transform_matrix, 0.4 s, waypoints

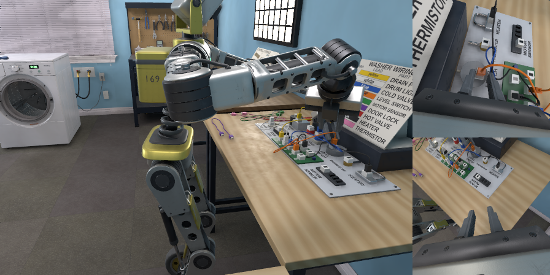R 415 -320 274, 25 52 -81, 90 -44 0, 28. L 607 92 71, 14 -63 -77, -98 -22 1, 28. Base. Camera 133 -990 515, -3 92 -39, 100 3 0
right matrix: 0.355 0.899 0.255 0.415 0.733 -0.437 0.522 -0.320 0.581 0.001 -0.814 0.274; gripper: 0.028
left matrix: 0.173 -0.975 0.137 0.607 -0.748 -0.220 -0.626 0.092 0.641 0.006 -0.768 0.071; gripper: 0.028
base: 0.000 0.000 0.000

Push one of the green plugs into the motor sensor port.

right matrix: 0.355 0.899 0.255 0.415 0.733 -0.437 0.522 -0.321 0.581 0.002 -0.814 0.274
left matrix: 0.020 -0.984 0.174 0.593 -0.932 -0.082 -0.352 0.145 0.361 -0.155 -0.919 0.152
